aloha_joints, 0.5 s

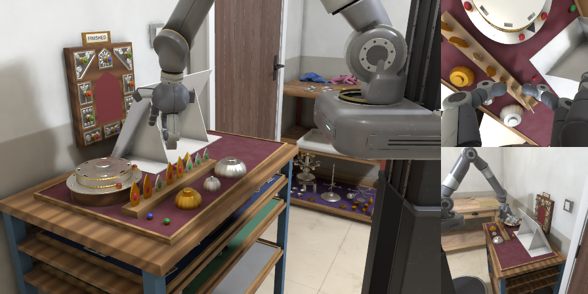R joints 13 30 -4 117 -10 30 52, 546 -152 134, 11 -9 -99, 30 -95 12, 26, tips 0 -26 158, 30 125 157, 0 23 160, -30 125 157. Torso joints 863. Base. Camera 380 871 486, 2 -94 -34, -100 -2 0
[0.220, 0.517, -0.063, 2.048, -0.179, 0.517, 0.901, 0.17, 0.000, -0.026, 0.158, 0.030, 0.125, 0.157, 0.000, 0.023, 0.160, -0.030, 0.125, 0.157, 0.863, 0.000, 0.000, 0.000]

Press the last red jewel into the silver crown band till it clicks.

[0.127, 0.723, -0.272, 1.902, -0.203, 0.572, 1.288, 0.17, 0.000, -0.026, 0.158, 0.030, 0.125, 0.157, 0.000, 0.023, 0.160, -0.030, 0.125, 0.157, 0.863, 0.000, 0.000, 0.000]
